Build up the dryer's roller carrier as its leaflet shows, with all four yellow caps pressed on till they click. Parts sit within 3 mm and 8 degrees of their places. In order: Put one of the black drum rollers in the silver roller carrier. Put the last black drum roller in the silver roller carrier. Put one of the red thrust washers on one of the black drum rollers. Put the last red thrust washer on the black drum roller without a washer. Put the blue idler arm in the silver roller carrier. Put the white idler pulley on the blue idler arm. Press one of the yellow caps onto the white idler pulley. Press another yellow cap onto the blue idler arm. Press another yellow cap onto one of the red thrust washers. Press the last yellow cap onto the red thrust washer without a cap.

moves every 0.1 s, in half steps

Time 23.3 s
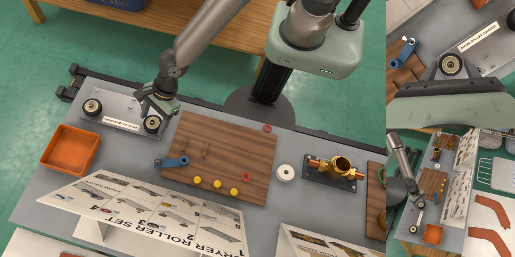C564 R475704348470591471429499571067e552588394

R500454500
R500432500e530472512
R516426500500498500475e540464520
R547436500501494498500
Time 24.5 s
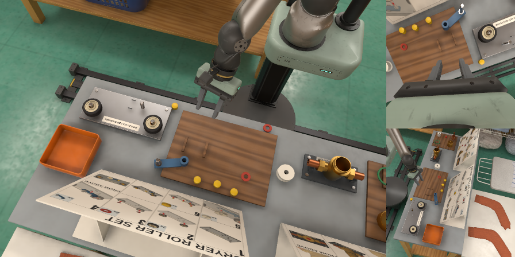C564 R518685349479592466414500551042e580568411

R601500503501480498500
R604500503501480498500
R604502503501480498500
R601504503501482498500
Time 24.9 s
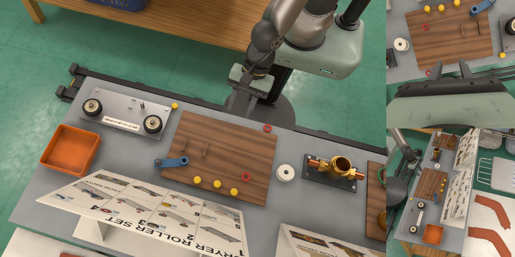C564 R541685350485592463407500538042e589564418

R599512502500482500500
R597524503500484500500
R583540502501486498500
R558554500501488498500
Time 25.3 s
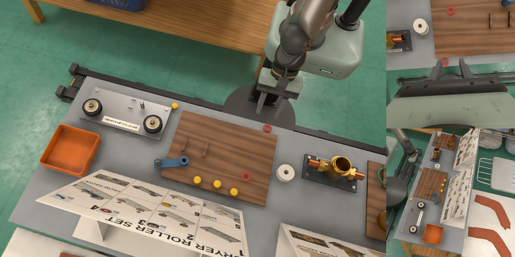C564 R560689351489592462404500527042e593563420

R532554501501492498500
R513540501
R504522500500498500500
hold
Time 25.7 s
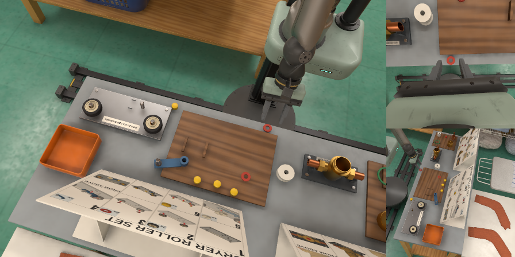C564 R566700351491592462403500522042e583566415

hold
hold
hold
R499510495
